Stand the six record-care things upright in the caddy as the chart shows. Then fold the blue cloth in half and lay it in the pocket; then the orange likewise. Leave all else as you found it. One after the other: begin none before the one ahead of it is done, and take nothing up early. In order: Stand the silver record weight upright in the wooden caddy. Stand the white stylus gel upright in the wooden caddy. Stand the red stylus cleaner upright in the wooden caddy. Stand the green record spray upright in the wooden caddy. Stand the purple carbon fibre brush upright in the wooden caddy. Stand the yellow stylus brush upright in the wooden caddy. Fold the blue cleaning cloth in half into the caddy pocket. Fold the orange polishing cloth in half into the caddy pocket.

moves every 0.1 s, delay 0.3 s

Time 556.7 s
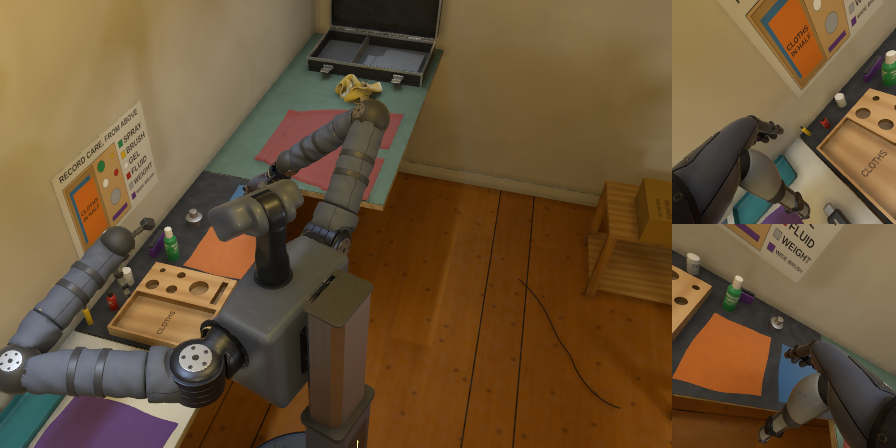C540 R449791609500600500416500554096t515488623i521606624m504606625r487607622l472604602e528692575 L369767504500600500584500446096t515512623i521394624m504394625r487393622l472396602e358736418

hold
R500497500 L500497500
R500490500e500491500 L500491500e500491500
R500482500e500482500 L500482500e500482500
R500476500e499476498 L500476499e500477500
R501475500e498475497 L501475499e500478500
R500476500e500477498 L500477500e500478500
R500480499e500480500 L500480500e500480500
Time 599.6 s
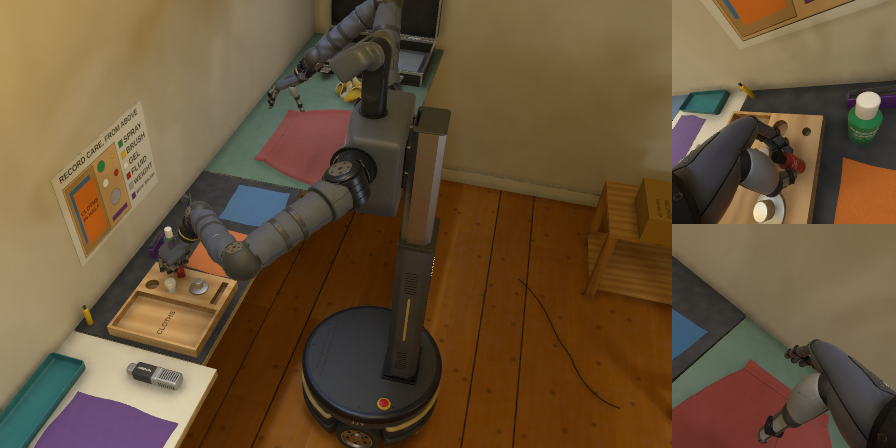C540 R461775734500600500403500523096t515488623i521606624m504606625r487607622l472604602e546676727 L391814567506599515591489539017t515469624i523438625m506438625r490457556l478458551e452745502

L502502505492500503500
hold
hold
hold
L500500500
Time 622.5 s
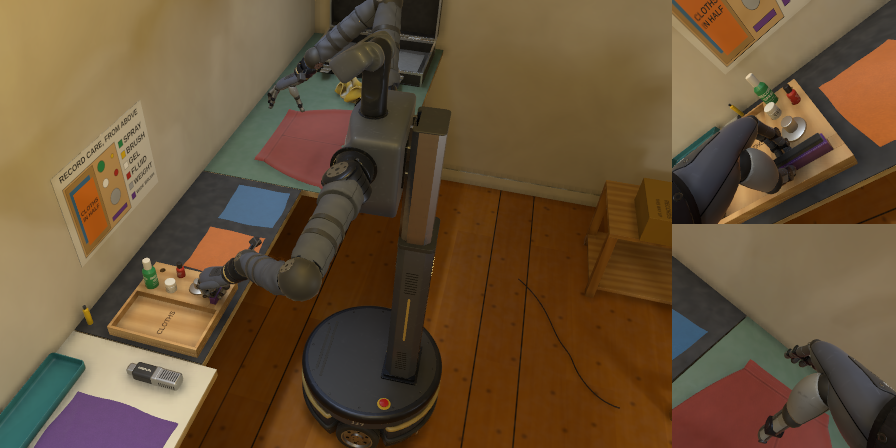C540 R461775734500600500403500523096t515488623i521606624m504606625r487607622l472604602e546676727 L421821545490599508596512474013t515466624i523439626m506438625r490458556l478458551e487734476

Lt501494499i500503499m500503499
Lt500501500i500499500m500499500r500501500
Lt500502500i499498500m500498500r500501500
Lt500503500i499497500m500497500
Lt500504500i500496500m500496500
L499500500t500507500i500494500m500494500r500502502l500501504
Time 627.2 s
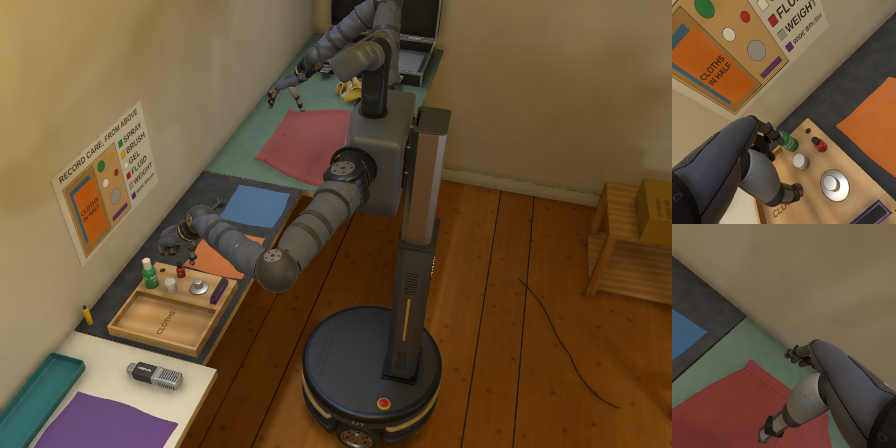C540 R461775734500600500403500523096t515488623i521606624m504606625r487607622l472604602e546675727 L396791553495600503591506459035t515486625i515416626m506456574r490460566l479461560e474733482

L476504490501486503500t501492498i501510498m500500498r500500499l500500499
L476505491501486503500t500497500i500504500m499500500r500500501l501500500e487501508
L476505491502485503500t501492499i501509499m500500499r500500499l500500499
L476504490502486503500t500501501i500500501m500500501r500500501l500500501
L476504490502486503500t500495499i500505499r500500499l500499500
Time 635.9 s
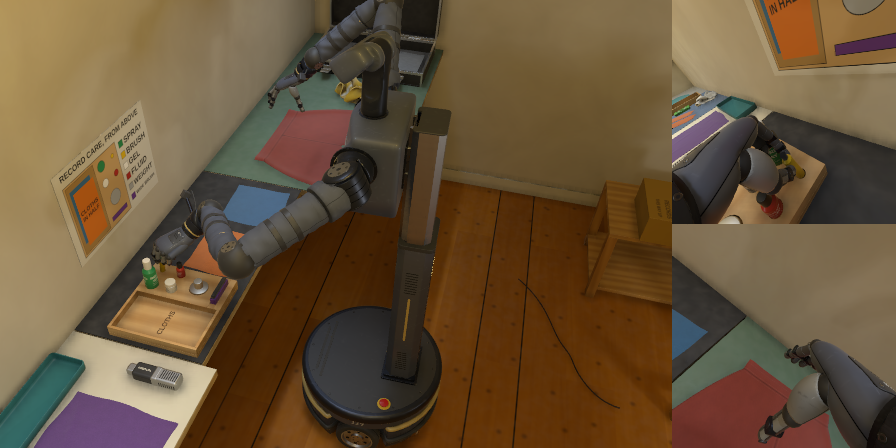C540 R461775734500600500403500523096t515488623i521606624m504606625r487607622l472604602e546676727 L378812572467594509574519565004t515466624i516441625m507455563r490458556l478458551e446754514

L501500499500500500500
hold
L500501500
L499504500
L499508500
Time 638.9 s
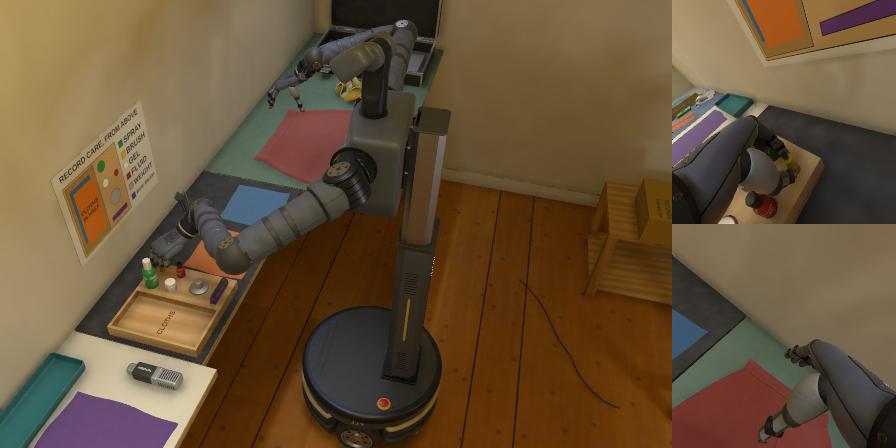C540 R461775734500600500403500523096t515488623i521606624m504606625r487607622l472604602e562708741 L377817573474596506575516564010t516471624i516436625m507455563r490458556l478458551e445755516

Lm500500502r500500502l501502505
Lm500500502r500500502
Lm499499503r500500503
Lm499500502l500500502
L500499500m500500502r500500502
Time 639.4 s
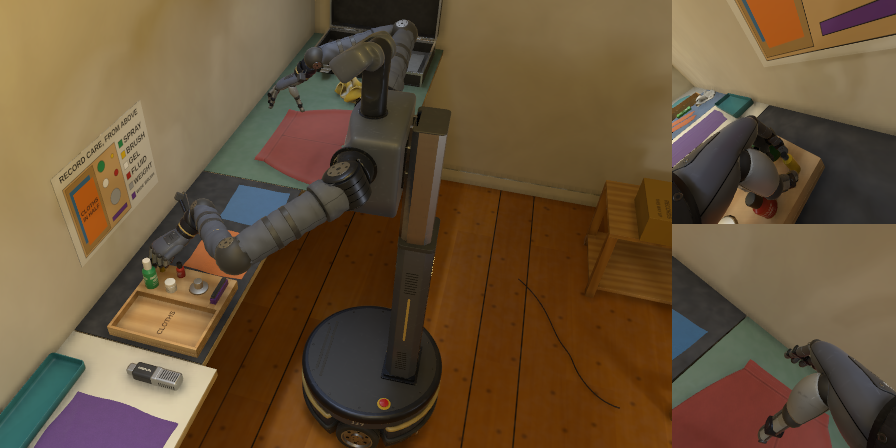C540 R461775734500600500403500523096t515488623i521606624m504606625r487607622l472604602e562708741 L377817573474596506575516564015t515474624i515432625m507456569r490459562l479461557e445755516

L502489502500502500500m500500502e498491498
L505476505499505500500m500500502r500501501
L513475513498511500500r500501501
L522485522498518500500
L526493527497523500500m500500501
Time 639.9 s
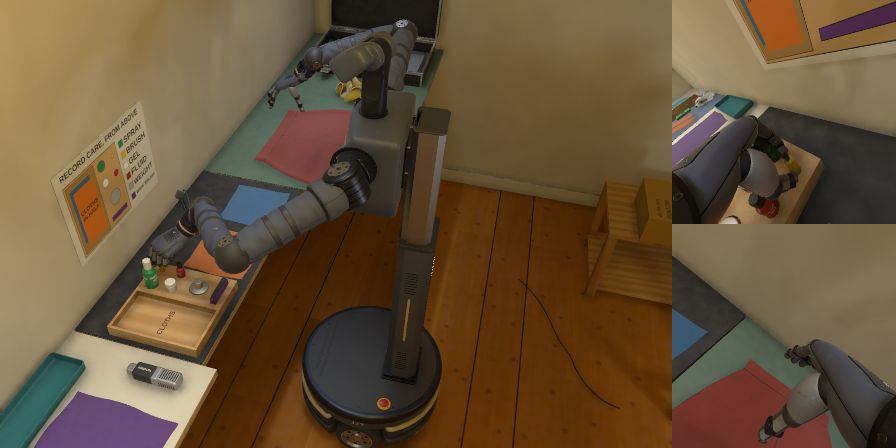C540 R461775734500600500403500523096t515488623i521606624m504606625r487607622l472604602e562708741 L377812574474596506577517561015t515474624i515432625m506456573r490459565l478461560e444752515

L526497527496524499500
R494504491500494500500 L526499527497524499500e501495496
R486510478500485500500 L526499528497524500500e500495497
R480515469500479500500 L526499528497524500500e500496498
R477516465500477500500 L526499528497524499500e500497498
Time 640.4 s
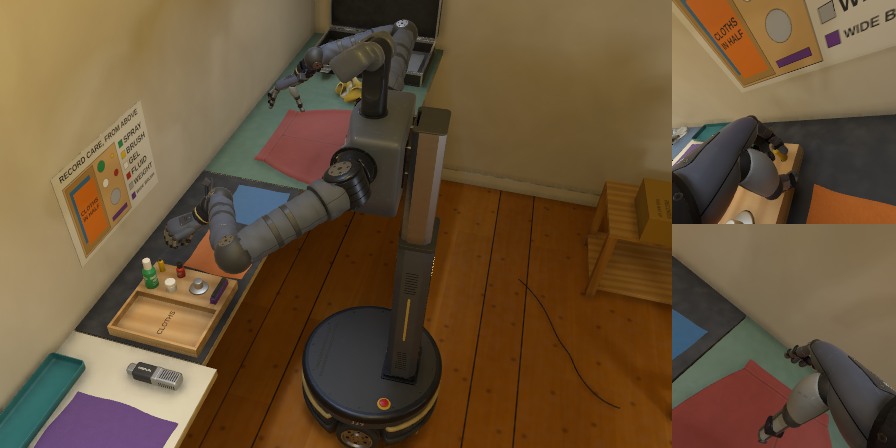C540 R460775732500600500402500520096t515488623i521606624m504606625r487607622l472604602e561710741 L391807588478597510595519525015t515474624i515432625m506456574r490460566l478461560e446749512

R476516464500476500500 L526499528497524499500e498496502
R476517463500475500500e465570499 L526499528497524499500e497496503
R475516463500475501500e461557493 L526499527497524500500e496495504
R475516463500476501500 L526499527497524500500
R476517462500476500500 L526499527497524499500
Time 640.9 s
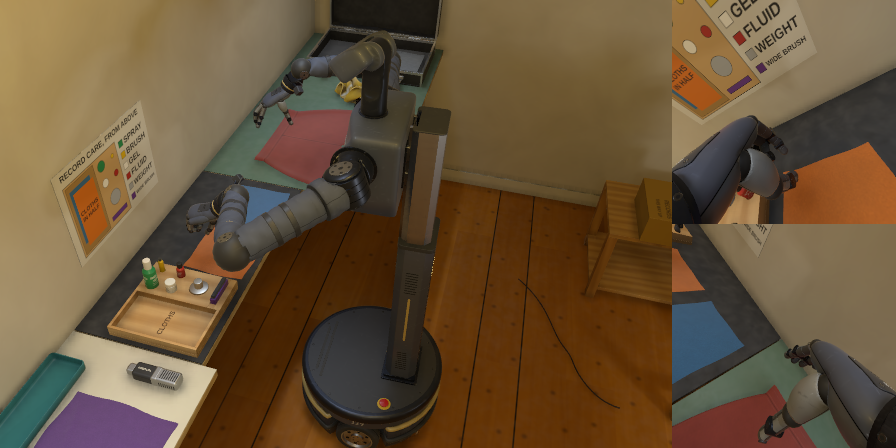C540 R448784714500600500403500477096t515488623i521606624m504606625r487607622l472604602e547743745 L405807603484598513596518480015t515474624i515432625m506456574r490460566l478461560e445747512

R477517463500475500500 L526499528497524499500
R476516463500475500500 L526499528497524499500
R476516463500476501500 L526498528497524500500e490490515
R476516463499476501500 L526498528497524500500e489488518
R477517464499476500500 L526498528497524499500e489488521
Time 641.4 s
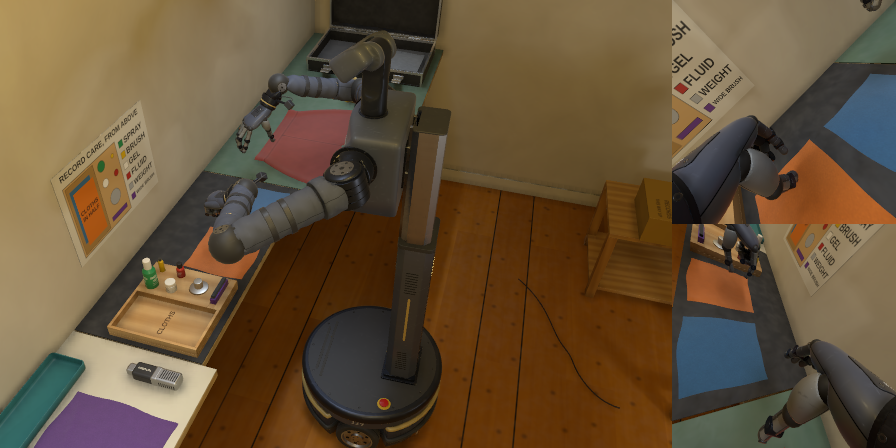C540 R435793693500600500424500435096t515488623i521606624m504606625r487607622l472604602e524764737 L420806618490599512577515438015t515474624i515432625m506456574r490460566l478461560e441745518

R477517464500476500500 L526498528497524499500e489487524
R476518464500476501500 L526499528497524499500e489485527
R480521469500479501500 L527499528497524499500e489482532
R486524478500485501500 L527499528497524500500e490480536
R493519488500492501500 L527498528497524500500e491476538
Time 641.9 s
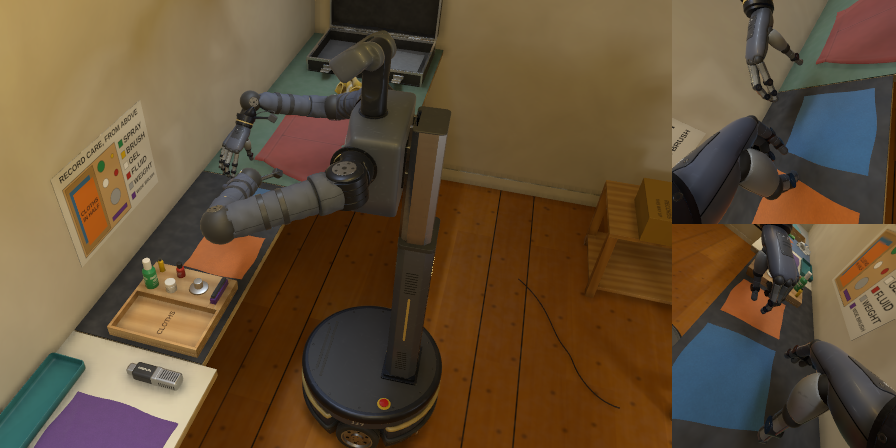C540 R422803673500600499461500408096t515488623i521606624m504606625r487607622l472604602e501771723 L434806634496600509542510410015t515474624i515432625m506456574r490460566l478461560e435738530

L527497529497523499500
R500501500 L527499529497523499500
L526500528497524500500
L522508523497521500500e501496537
L517515518498515500500e501518525
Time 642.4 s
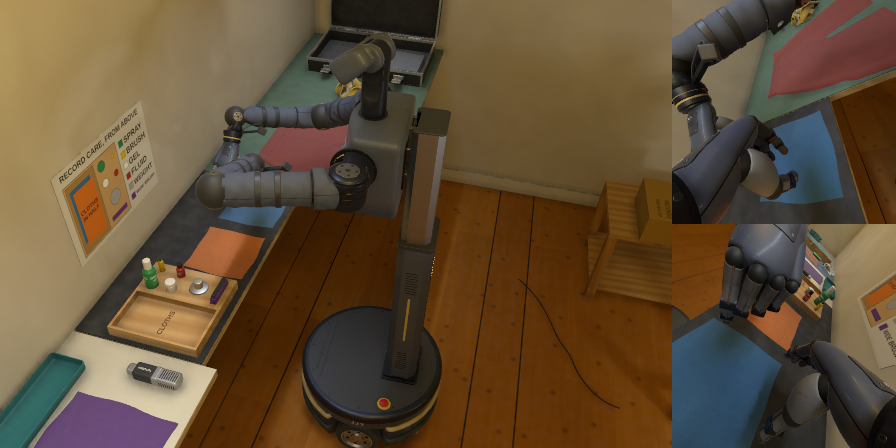C540 R418810667500600499474499403096t515488623i521606624m504606625r487607622l472604602e494774717 L449805649500600504498504400015t515474624i515432625m506456574r490460566l478461560e431725552

L511515510499509499500
hold
hold
hold
hold
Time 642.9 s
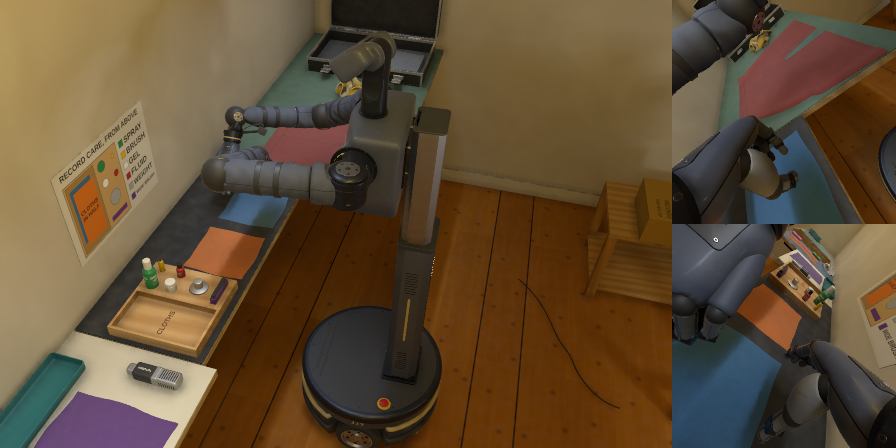C540 R418810667499600499474499403096t515488623i521606624m504606625r487607622l472604602e494774717 L456810658501600500474500403015t515474624i515432625m506456574r490460566l478461560e431728564

Lt500502501i500497501m500500502
Lt500511502i500486502m499500514r500501506l501500502
Lt500525501i502475501m498484537r499498529l502504516
Lt500532498i502469498m497452547r496471552l499486541
Lt500528497i505476497m499441536r497439549l493452545
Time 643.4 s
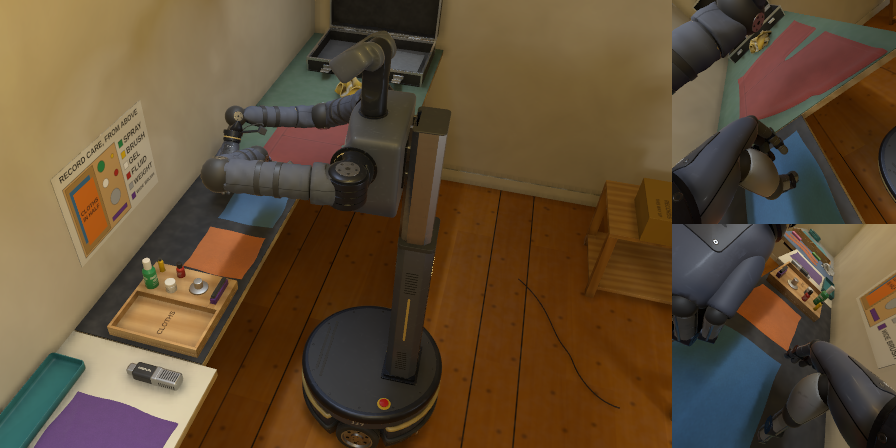C540 R418810667499600499474499403096t515488623i521606624m504606625r487607622l472604602e494774717 L456810657501600500474501403020t515477625i515428627m506457578r490460567l479461560e431728564

Li505486497m500459516r498440527l491436527
Lm501479501r500459504
Lm500491499r501483497l499475493
Ll500491495
Rt500501501i500499501m500498500r500498500l500499501 Lt500498501i500499500m500501500r500501500l501500500
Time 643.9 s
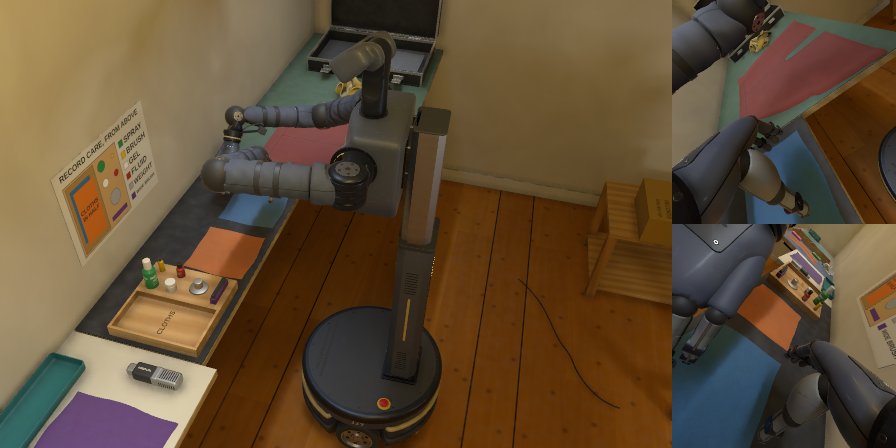C540 R418810667499600499474499403096t515488623i521606624m504606625r487607622l472604602e494774717 L456810657501600500474501403096t515512623i521397625m504401626r487401623l471405607e431728564

R500503500t500510501i500490501m500490500r500490500l500493504 L500504500t500490501i500508500m500512500r500511500l500510505
R500509500t500511501i500488501m500488500r500488500l500492504 L500509501t500489501i500510500r500513500l500506503
R500512500t500510501i500488500m500488500r500488500l501492504 L500512501t500486501i500510500m500511500r500511500l500504502
R500512500t500506500i500495500m500495500r500495500l501497501 L501512501500501501500t500496502i500498500m500498500r500503500
R501512500t500502500i500499500m500499500r500496500l500498501 L501513501t500504499i500497500m500501500r500501500
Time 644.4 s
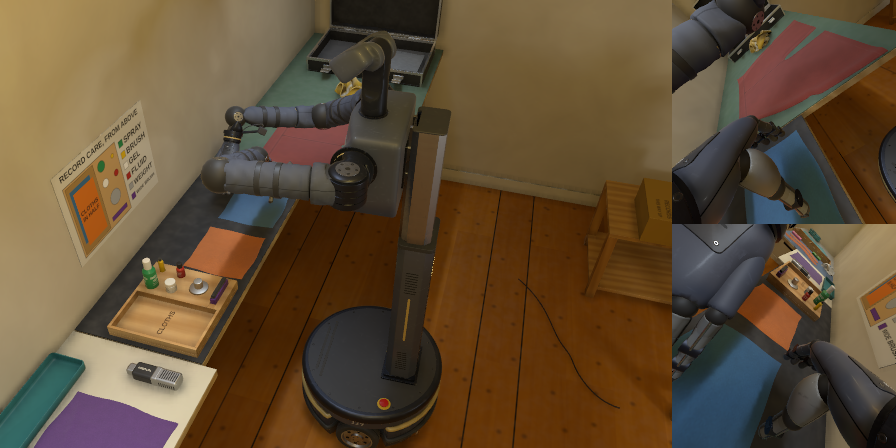C540 R418812667500600499474499403087t515496624i521597625m504598625r488598622l472599605e495775716 L456812657501600500474500403086t515506624i521405626m504404625r488404622l472405607e431730565

R501513500t500507500i500497500m500499500l500497501 L500513501t500502498i500502500m500502500r500501500l500502501e501514501
R500513501t500502500i500499500 L500513500t500496499i500503500e501517498
R500513500t500508500i500495500m500497500 L500513500t500498499i500503499e501516497
R500514500500501499500t500499500i500501500l500499500 L499513501t500497500i500502500r500501500e502515501
R500514500i500501500 L499513501t500497500m500502500
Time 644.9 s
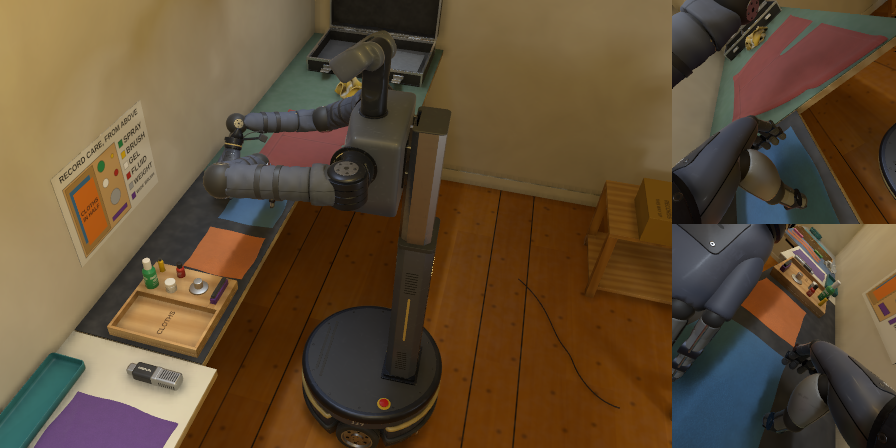C540 R418819667500600499474499403072t515504624i521590625m504592625r488591622l472593608e496777715 L456819658500600500473500404077t515500625i521408626m504409625r488408622l472407608e432736565

R500515500i500502500 L501516500t500499500i500501500m500501500
R500518500l500501500 L501519500t500496500i500502500
R500516500 L500516500t500500499i500500499m500499500
R500511500 L499511500t500500499i500499500
R501505500l500499500 L500506500t500501500i500499500
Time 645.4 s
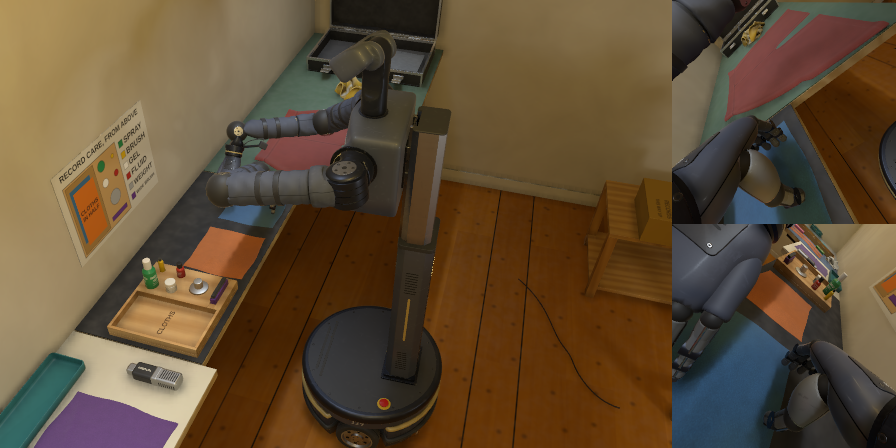C540 R418827667501600499473499404072t515504624i521590625m504590625r488591622l472592608e496779713 L456827658500600500473500404072t515497625i521410626m504410625r488409622l472407608e433743566

hold
hold
Rl500501500
Rt500502500i500498500m500498500r500498500l500498501 Lt500498500i500502500m500501500r500502500l500502501
R500502500t500505500i500495500m500495500r500495500l500493501 Lt500495500i500505500m500505500r500505500l500505501
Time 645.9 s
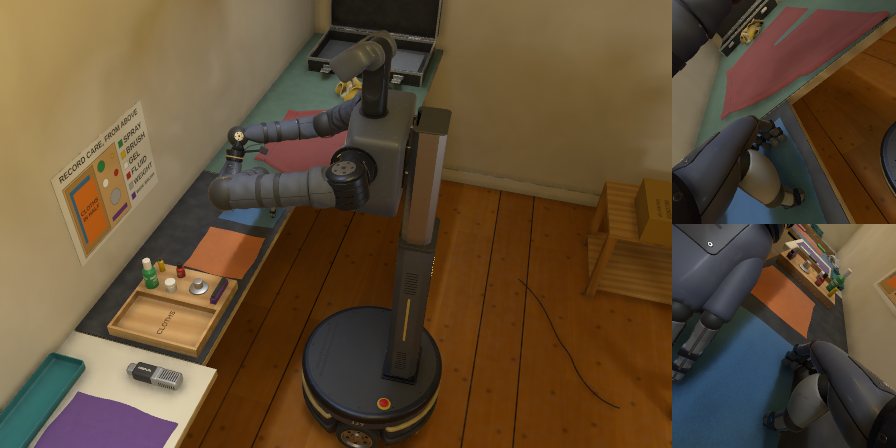C540 R418830667500600499473499404072t515503624i521590625m504590625r488591622l472592608e497780712 L456830659500600501474501404071t515497624i521410625m504411625r488409622l472407608e433745566

Ri500495500
Ri500495500r500495500 Lt500494500i500505500r500505500l500505500
Rt500506500i500496500m500495500r500496500 Lt500495500i500505500m500505500r500504500
Lt500495500
Rt500506500 Lt500499500i500501500m500501500r500503500l500502500
Rm501495500 Lt501492500i500504500m500502500r500503500l500503500
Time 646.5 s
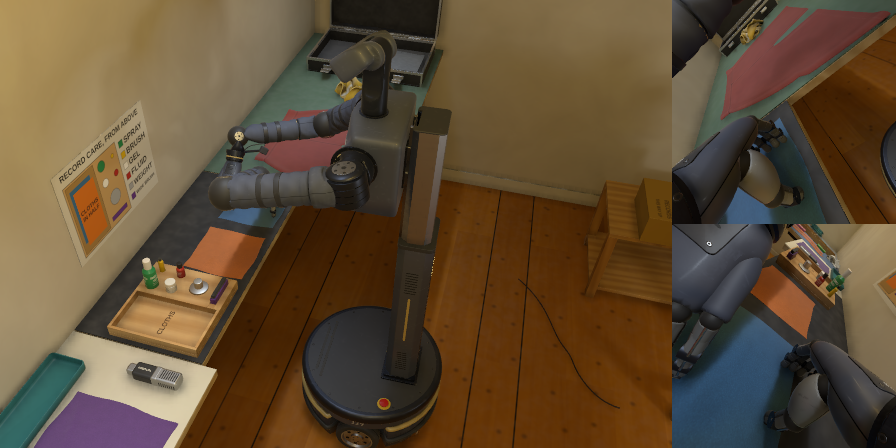C540 R418830667500600499473499404067t515505624i521585625m504589625r488585622l472585609e497780712 L456830659500600501473501404066t515494624i521414625m504412625r488415622l472414609e433745566

Rt500505500i500497500m501499500r500496500l500496500 Lt501485500i500508500m500504500r500503500
Rt501512500i500494500m501497500 Lt501480499i500510500m500505500
Rt501519499i500490500m500495500r500496500l500496500 Lt501481498i500510499m500506499r500502500l500502500
Rt501519498i500491499m500494499r500497500l500498500 Lt501486498i500509499m500506499r500504500l500504500
Rt501515498m500493499r500496500l500496500 Lt500496499m500506500r500507500l500507500
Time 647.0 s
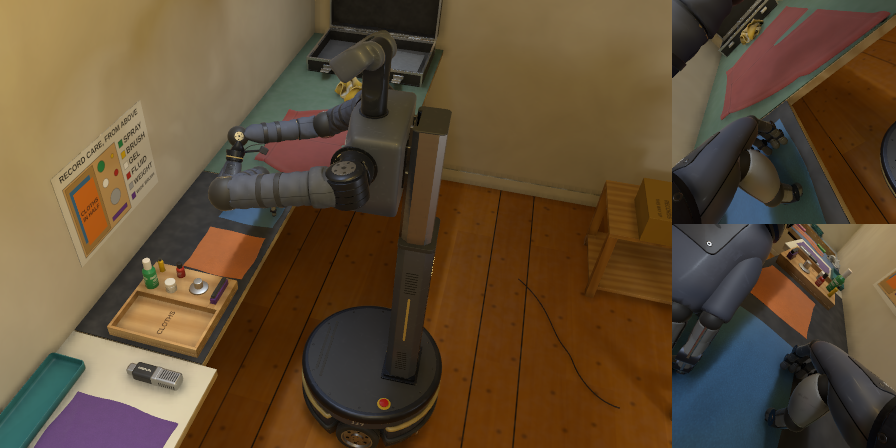C540 R418830667500600499473499404059t515509624i521580625m504587625r488581622l472582609e497780712 L456830658500600501473501404053t515486624i521419625m504416625r488420622l472418609e433745566

Rt501508499i500496499m500494500r500493500l500494500 Lt500502501r500507500l500507500
R499502498t500502500i500498500m500495500r500493500l500493500 L499502497t500504501r500506500l501506500
Rt500499501m500496501 Lt500504501i500505500r500504500
Rt500498501r500497500l500496500 Lm500502500r500503500l500503500
Rr500498500
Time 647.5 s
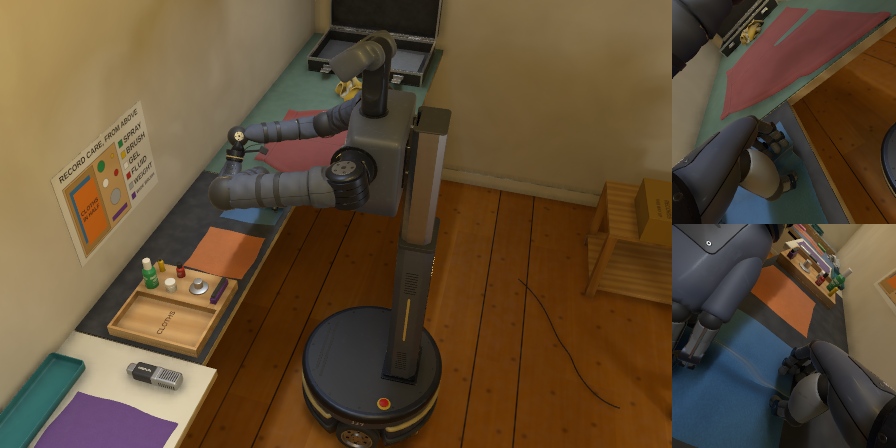C540 R418830667500600499473499404036t516524623i521570624m504579625r488573622l472575609e497780712 L456830659500600501473501404036t515474623i521424625m504424625r488428622l472426609e433746566

R500502501m500497500r500497500l500498500 Lt500503500
Rl500498500 Lr500501500
Rt500501500i500499501m500497500 Lt500501500i500504500
Rt500506499i500496500m500495500 Lt500494499i500507499m500502500
Rt500513497i500492499m500494499r500499500 Lt501487498i500510499m500504500
Rt501515497i500491498m500492499l501498500 Lt501486497i500511498
Rt501512497i500493498m500492498r500497500l501497500 Lt501489498i500510499m500504500r500502500l500502500
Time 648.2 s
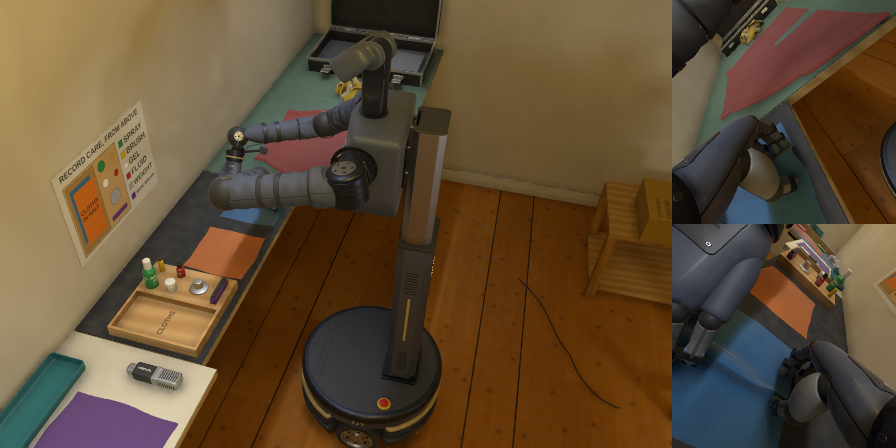C540 R418830667500600499473499404035t516523624i521570625m504577625r488568622l472570609e497780712 L456830659500600501473501404037t515477624i521425625m504425625r488431622l472429609e433746566

Rt500507498i500495499m500493499r500497500l500496500 Lt500493498i500509498m500504499r500504500l500504500
Rt500505499i500496500m500494499r500496500l500496500 Lt500495499i500506499m500505499r500504500l501505500
Ri500497500m500496500r500497500 Lt500496499m500506499r500504500
Rt500504500i500497500m500495500r500497500l500497500 Lt500497500i500503500l500503500
Rt500504499i500497499r500497500l500497500 Lt500497500m500504500r500503500l500502500
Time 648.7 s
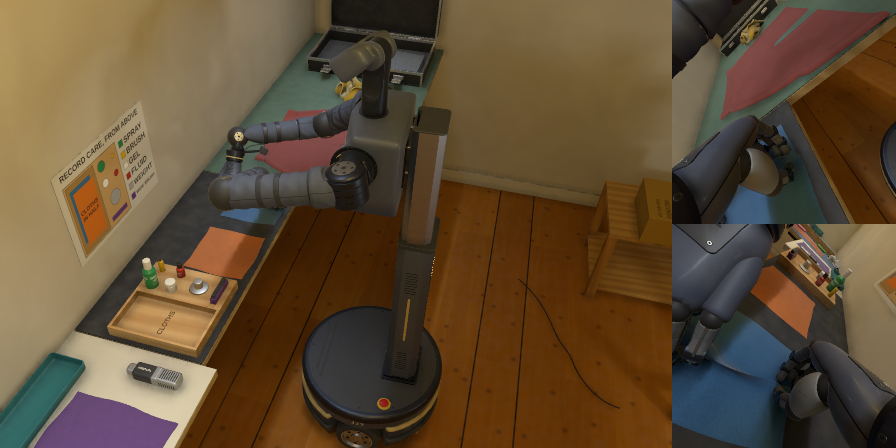C540 R418830667500600499473499404011t516539621i521559623m504569624r488565622l472567609e497780712 L456830659500600501473501404013t516462621i521438623m504430624r488434622l472431609e433746566

Ri500496499m500495500r500497500l500497500 Lt500497500i500503500m500504500l500503500
Rt500505498i500496499r500497500l500497500 Lt500497499i500503500m500504500r500503500l500503500
Rt500504499m500495499 Lt500496499i500503500m500504500r500503500l500503500
Rt500505499i500496499r500498500 Lt500495499i500504500m500504500r500503500
Rm500495499l500499500 Li500504499r500503500l500502500
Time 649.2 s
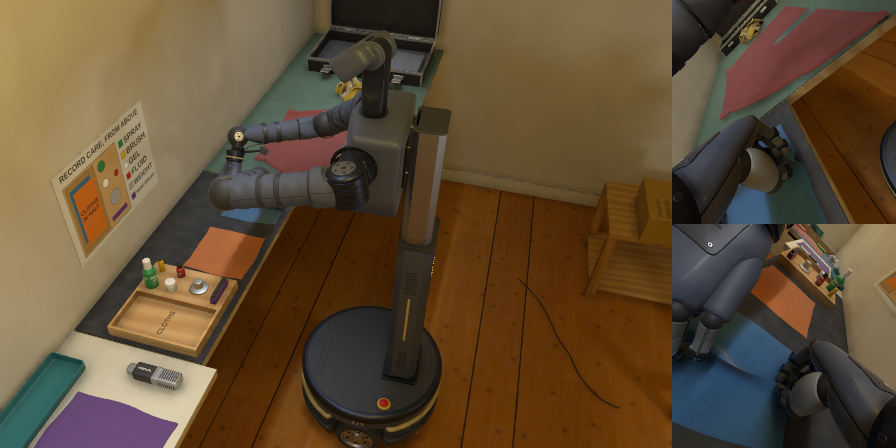C540 R418830667500600499473499404005t516541621i521556623m504566625r488560622l472562609e497780712 L456830658500600501473501404005t516458621i521441623m504435624r488437622l472436609e433746566

Rt500505499i499495499r500498500l500498500 Lt501495498i500505498m500504499r500503500l500502500
Rt500505498i499494498m500498500r500498500 Lt501493498i500505498m500505499r500504499l500503500
Rt501506498i499493498m500498500r500498500l500498500
Rm500498500r500498500
R499500500m500498500l500499500 L500500499i499506499
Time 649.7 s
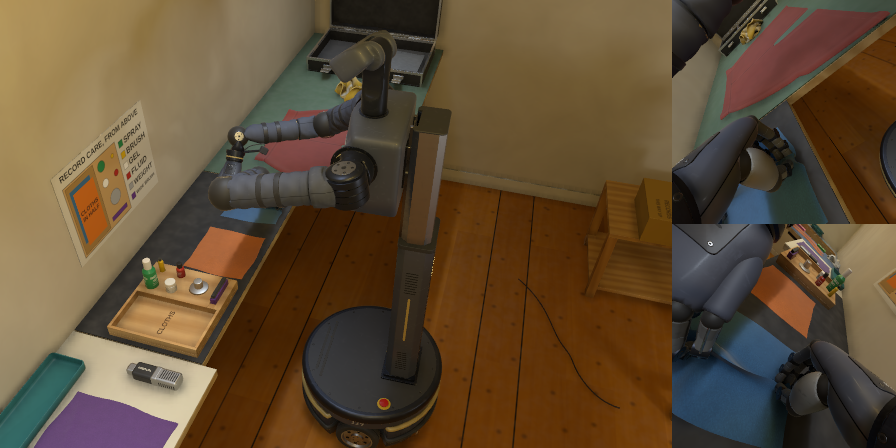C540 R418830667500600499473499404001t516543621i521557624m504561624r488557622l472559609e497780712 L456830658500600501473501404003t516458621i521443624m504437624r488440622l472440609e433745566

R499499500t501507498i500492498l500499500 L500499499m500504499l500501500
Rm500498500r500499500 L499499500t501493497m500504499r500503500
Rr500499500l500498500 Lt501492497i500507498m500503499l500502500
R500500500t500507498i499492498m500498500r500498500 Lm500503500r500503500
Ri499493498m500498499r500498500l501498500
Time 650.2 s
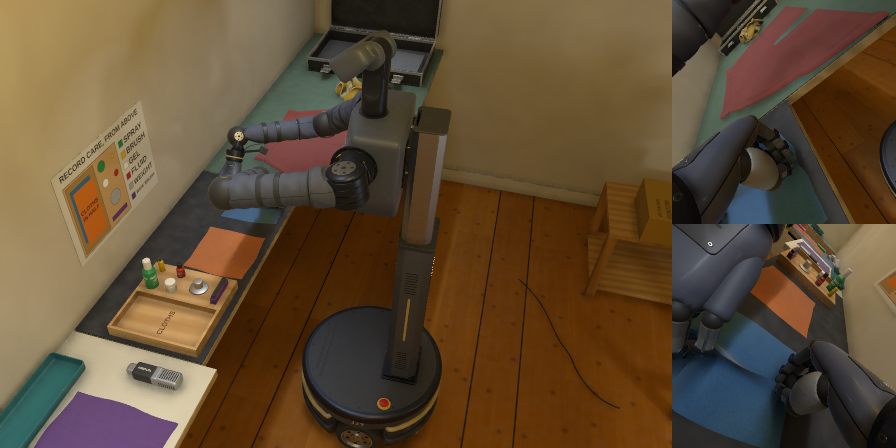C540 R418830667500600499473499404000t516544621i521555624m504559624r488555622l472557609e497780713 L456830658500600500473500404000t516457622i521443624m504441624r488442622l472442609e433745566

Rt501506498r500498500l501498500 Lt501492497r500502500
Rt501507497i500492497m500498499r500498500 Lt501491497i499508497m500502499l500501500
hold
Rl500499500
Ri499492497 Lm500502499
hold
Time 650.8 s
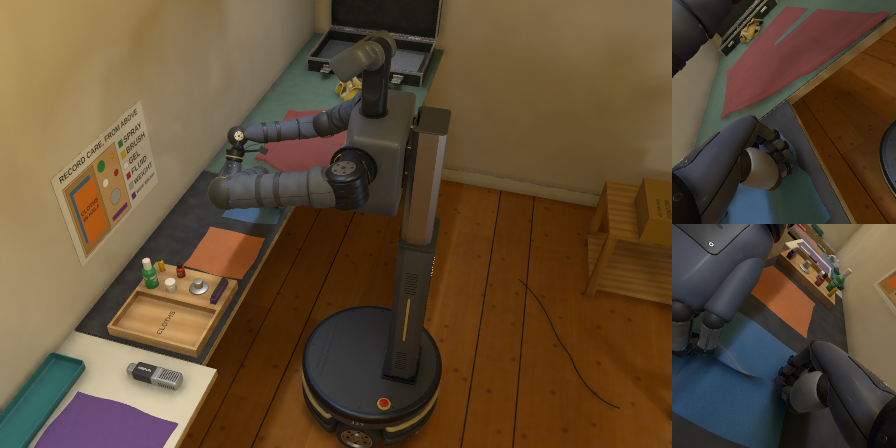C540 R418830667500600499473499404000t515546621i522554625m504556623r488552622l473554609e497780713 L456830658500600500473500404000t516457622i521443625m504443624r487446622l472444609e433745566

R500498500 L501499500r500501500
R500497500m500498500 L501497500
R500493500 L500493500
R500490500 L500490500
R500487500i499491497r500499500 L500487500
R500485500t502507498 L500484500
R500484500l500499500 L500484500e498487500
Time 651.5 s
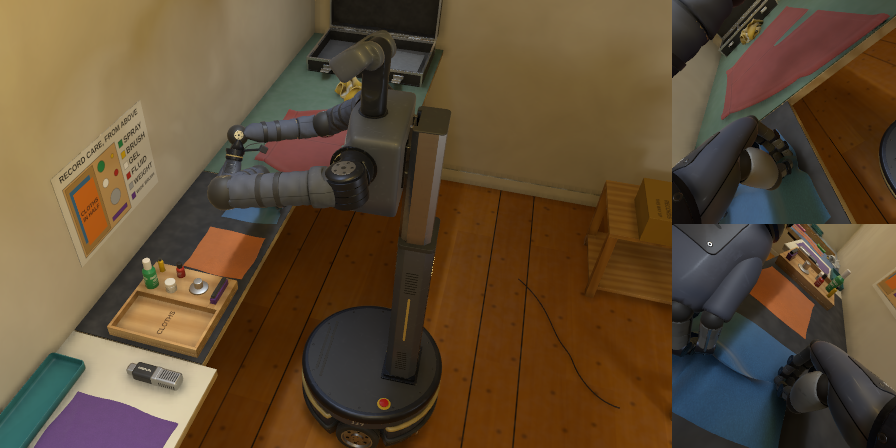C540 R418828667500600499473499404000t515546621i521553625m504555624r488552622l473553609e496779713 L456828658500600500473500404000t515457622i520443625m504443624r487447622l472444609e433744566

R500484500 L500485500
R500489500t502508497i499491496m500498499r500499500 L501489500
Rl500499500
hold
hold
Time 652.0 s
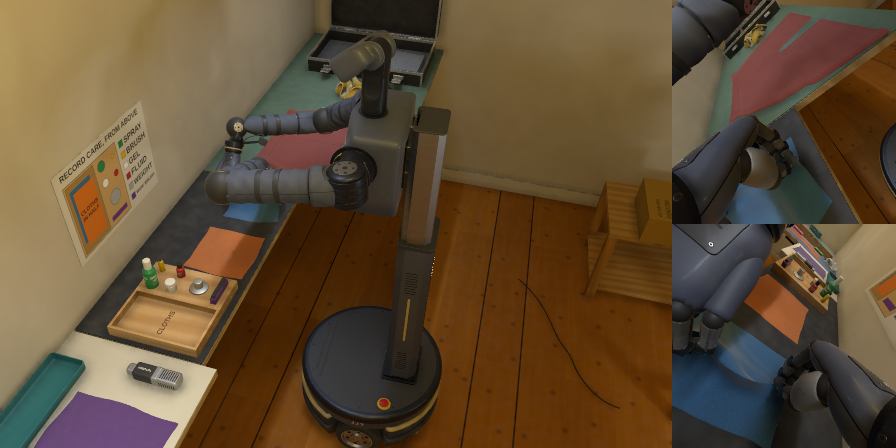C540 R418819667500600499473499404000t515546621i521553625m504555624r488551622l473553609e496777715 L456820658500600500474500404000t515456622i520443625m504443624r487447622l472444609e432738565

hold
L500500500
hold
hold
hold
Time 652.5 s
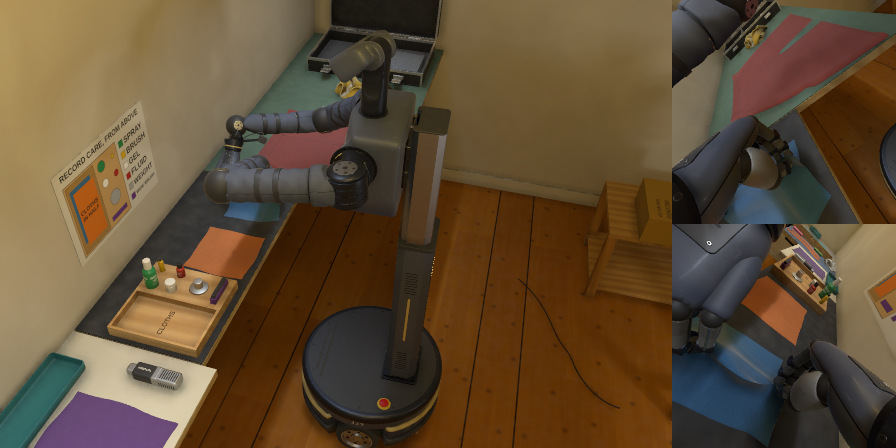C540 R418819667500600499473499404000t514546621i522553625m504555624r488550622l472552609e496777715 L456819658500600500473500404000t515456622i521443625m504443624r487447622l472444609e432738565

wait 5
R500499500t502507497i499492497m501498500
R500498500t502499500i499499499m501503501r499507501l499506501
Rt501485502i500512500m500512501r499515501l499514501
R500499500t500476503i501517500m500514501r500518501l499517501
R500499500t500478503i500516501m500514501r501512499l501517500
Ri499511500r501509499
R501502500m500504500r500506499l501506499
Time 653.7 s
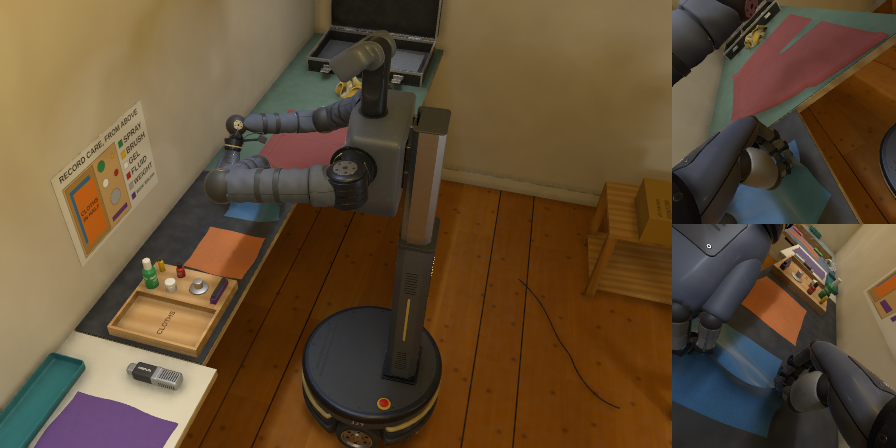C540 R418819667500600499473499404005t515540622i521558625m504562625r487559623l471561610e496777715 L456819658500600500473500404000t515456622i521443625m504443624r487447622l472444609e432738565

R501505500
R500507500
R500508500
R501509500
R501510500
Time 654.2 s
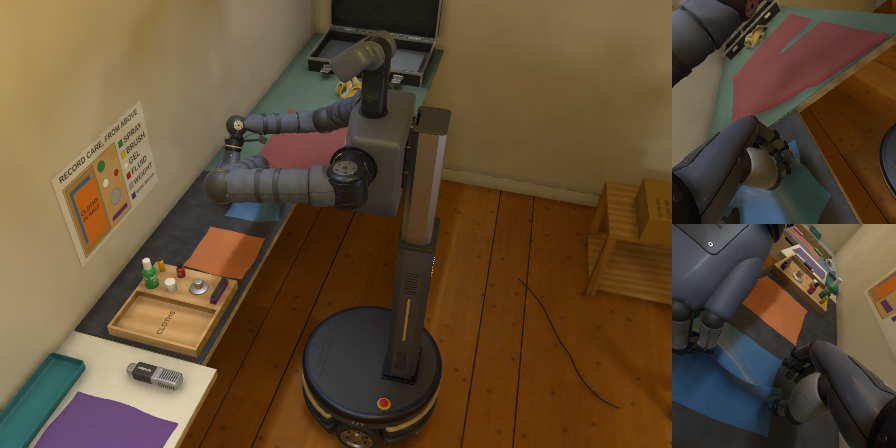C540 R418820667500600499473499404036t515522625i521572625m504572625r488572622l472574609e496777715 L456819658500600500473500404000t515456622i521443625m504443624r487447622l472444609e432738565

R500509500
R500508499
R500506499
R500504500
hold
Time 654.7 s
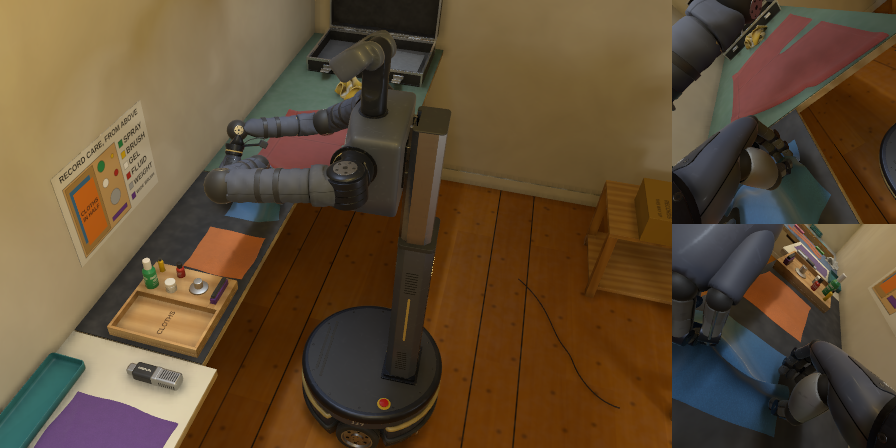C540 R418825667500600499473499404036t515521625i521573625m504572625r488573622l472575609e496779714 L456819658500600500473500404000t515456622i521443625m504443624r487447622l472444609e432738565

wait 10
Rt500503500m500499500r500499500l500499500
Rt500507500i500496500m500495500r500495500l500495500
R501500499t500507500
Rt500506500m500495500r500495500l500495500
Rt500505500i500496500m500495500r500495500l500495500
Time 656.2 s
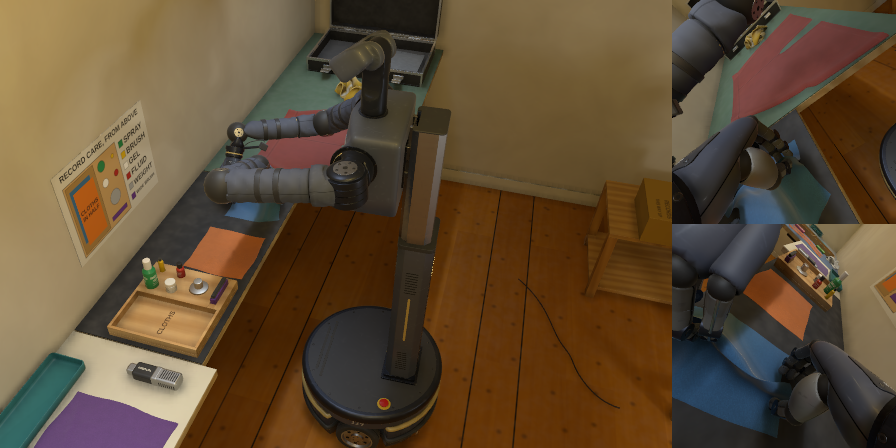C540 R418826667500600499473499404035t515523625i521572625m504572625r488572622l472574609e497779713 L456819658500600500473500404000t515456622i521443625m504443624r487447622l472444609e432738565

Rt500505500m500495500r500495500l500495500
Rt500505500i500496501m500495500r500495500l500495500
Rt500505500i500496501m500495500r500495500l500495500
Rt500505500i500495500m500495500r500495500l500495500
Rt500505500i500493500m500495500r500495500l500495500
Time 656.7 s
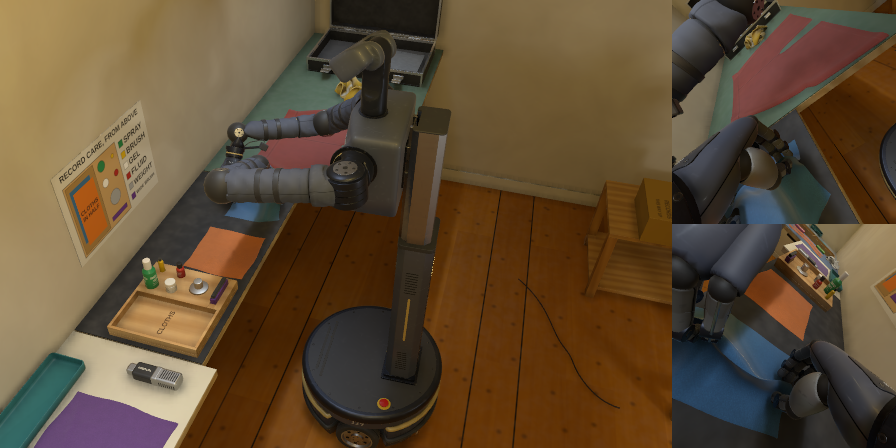C540 R418826667500600499473499404018t515532625i521566625m504564625r488564622l472566609e497779713 L456819658500600500473500404000t515456622i521443625m504443624r487447622l472444609e432738565

Rt500505500i500493500m500495500r500495500l501495500
Rt500506500i500494500m500495500r500495500l501495500
Rt500506500i500493500m500495500r500495500l500495500
Rt500507500i500493500m500494500r500495500l500495500
Ri500492498m500494499r500495500l500495500
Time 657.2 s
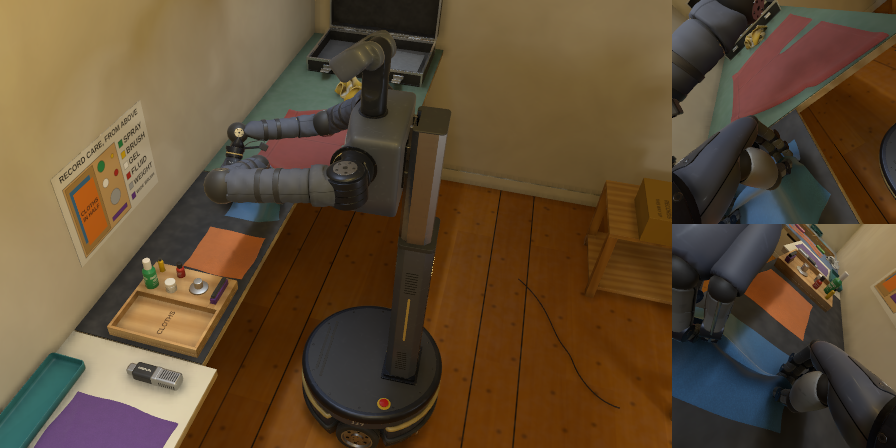C540 R418826667500600499473499404003t515539625i521558626m504556626r487556622l472558609e497779713 L456819658500600500473500404000t515456622i521443625m504443624r487447622l472444609e432738565

Rt500505499i500491498m500493499r500495500l500495500
Rt501513497m500497498r500496500l500496500
Rt501521494i499490497m500495497
Rt502527491i499486495m501494496
Rt502526491
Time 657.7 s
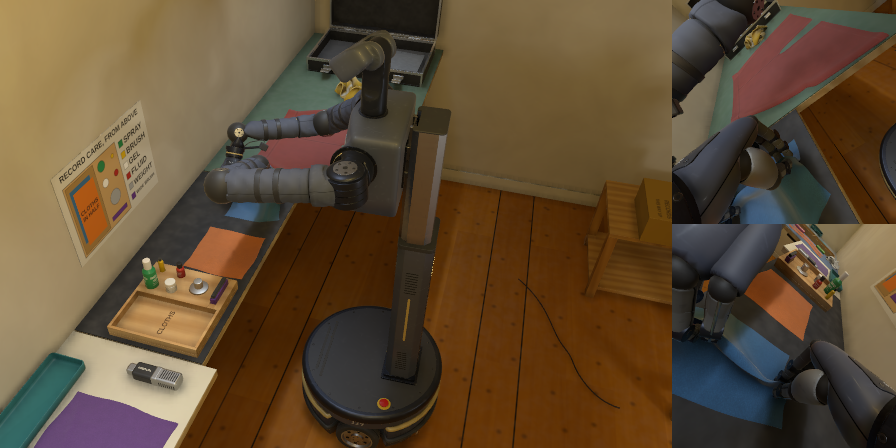C540 R418826667500600499473499404000t515538627i521553626m504552627r487549622l472551609e497779713 L456819658500600500473500404000t515456622i521443625m504443624r487447622l472444609e432738565

hold
hold
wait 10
R500496501
R500492501
R500488500
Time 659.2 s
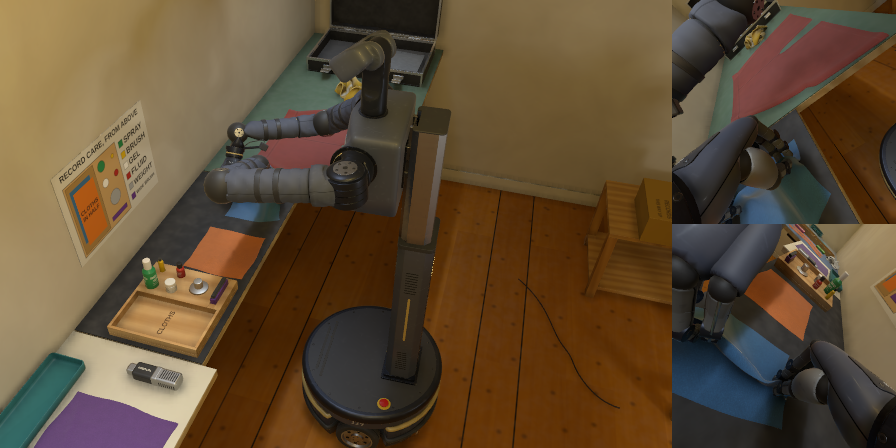C540 R418826667500600499473499404000t516540626i523553626m504553627r487547622l472549609e497779713 L456819658500600500473500404000t514456622i521443625m504443624r487447622l472444609e432738565

R500487499
R500487500
R500489500
R500494500
hold
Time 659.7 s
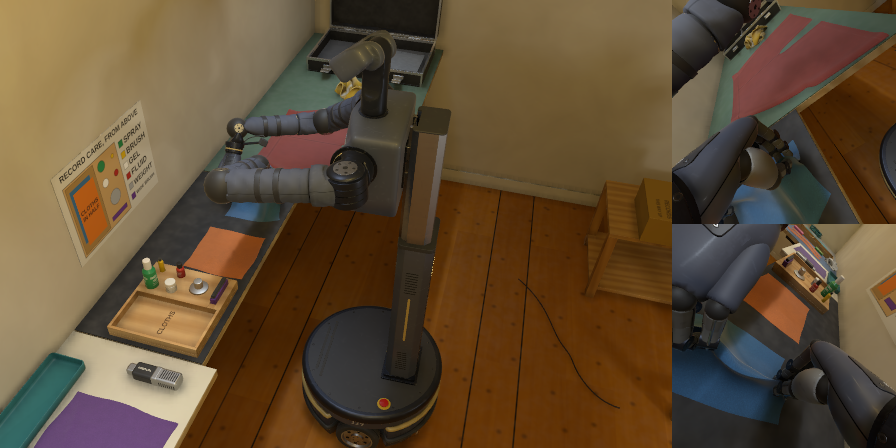C540 R418821667500600499473499404000t516540626i523553626m504553627r487547622l472549609e496778715 L456819658500600500473500404000t514456622i521443625m504443624r487447622l472444609e432738565

hold
R500486500 L500486499500501500500
R499472500500501500500 L499473498
R498465498500503500500 L497465495500503500500
R497464496500505500500 L495463490500505500500
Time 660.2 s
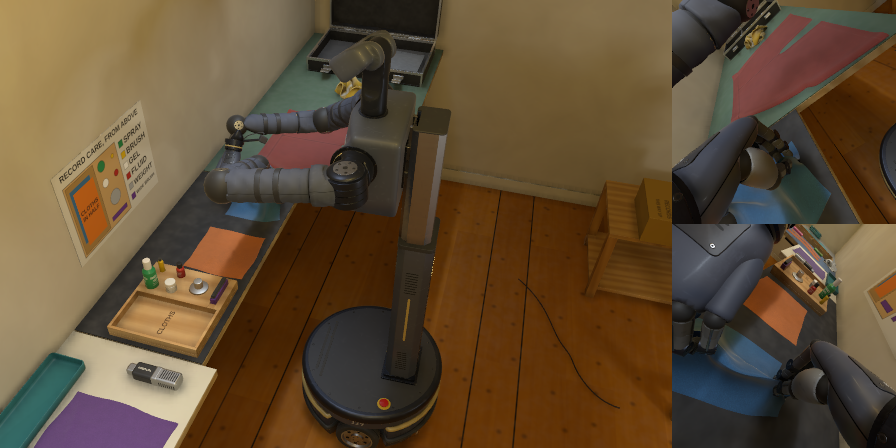C540 R418817667501600499473499404000t516540626i523553626m504553627r487547622l472549609e496776715 L456817658500600500473500404000t514456622i521443625m504443624r487447622l472445609e432737564

R494462494500508500500 L490462485500508500500
R492462493500511500500 L486463479500511500500
R491463491500513500500e490486503 L484464475500513499500
R491465490500514500500 L483465474499514499500
R491466490500514500500e494493500 L482465474499514500500e502492477
